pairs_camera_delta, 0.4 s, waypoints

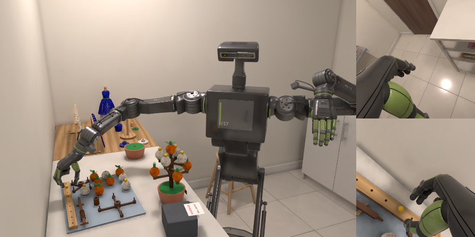R -469 276 1293, -2 97 26, -88 11 -47, 37, tips 15 21 124, 24 72 126, 6 72 125, -10 40 65, -21 39 59. L 504 66 1104, 1 96 30, 32 -28 91, 96, tips 15 12 123, 21 -106 124, 4 -106 125, -13 -107 122, -28 -104 102. Base. Camera 721, -1 -96 -29

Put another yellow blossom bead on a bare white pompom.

R: position x=-2 y=+0 z=+0 rotation rx=-0.1 ry=+0.3 rz=+0.5 grip=+1 thumb thumb_x=+0 thumb_y=+0 thumb_z=+0 index index_x=+0 index_y=+0 index_z=+0 middle middle_x=+0 middle_y=+1 middle_z=+0 ring ring_x=+0 ring_y=+1 ring_z=+1 little little_x=+0 little_y=+1 little_z=-1 | L: position x=+1 y=-1 z=+1 rotation rx=+0.0 ry=+0.0 rz=+0.1
